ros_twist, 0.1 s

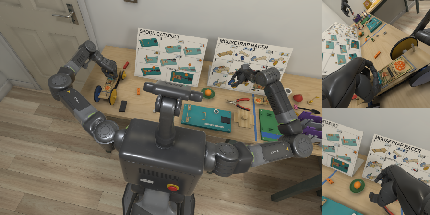R 515 -281 208, 0 41 -91, 100 0 0, 19, tips 15 23 124, 15 71 126, 6 43 74, -10 41 66, -22 40 59. L 504 409 77, 1 -1 -100, -1 100 -1, 0, tips 18 -40 104, 21 -50 105, 7 -44 64, -10 -41 58, -21 -41 53. Base. Camera -267 -39 1023, 55 10 -83, 21 -98 2

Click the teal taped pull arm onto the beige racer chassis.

right_twist: {linear: {x: 0.000, y: 0.000, z: 0.000}, angular: {x: 0.00, y: 0.00, z: 0.00}}
right_gripper: {position: 0.019}
right_thumb: {thumb_x: 0.000, thumb_y: 0.000, thumb_z: 0.000}
right_index: {index_x: 0.000, index_y: 0.000, index_z: 0.000}
right_middle: {middle_x: 0.000, middle_y: 0.000, middle_z: 0.000}
right_ring: {ring_x: 0.000, ring_y: 0.000, ring_z: 0.000}
right_little: {little_x: 0.000, little_y: 0.000, little_z: 0.000}
left_twist: {linear: {x: 0.003, y: 0.000, z: 0.035}, angular: {x: 0.00, y: 0.00, z: 0.00}}
left_gripper: {position: 0.000}
left_thumb: {thumb_x: 0.003, thumb_y: 0.017, thumb_z: 0.003}
left_index: {index_x: -0.003, index_y: -0.013, index_z: 0.002}
left_middle: {middle_x: 0.000, middle_y: 0.000, middle_z: 0.000}
left_ring: {ring_x: 0.000, ring_y: 0.000, ring_z: 0.000}
left_little: {little_x: -0.001, little_y: 0.001, little_z: 0.009}
cmd_vel: {linear: {x: 0.000, y: 0.000}, angular: {z: 0.00}}
